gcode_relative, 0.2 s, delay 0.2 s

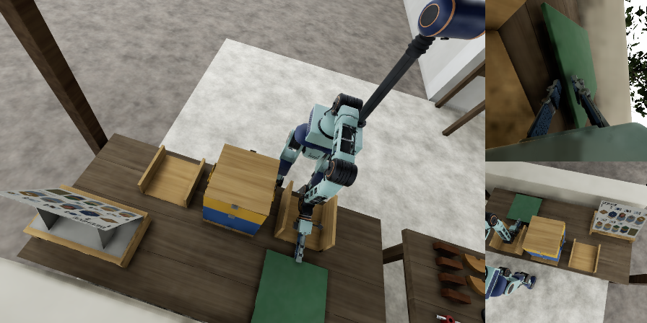R 607 31 37, 89 11 -43, 44 0 90, 28. Base. Camera 965 -338 1228, -55 -3 -83, -28 95 15

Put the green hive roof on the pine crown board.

G91 G1 X0.8 Y0.2 Z-0.2
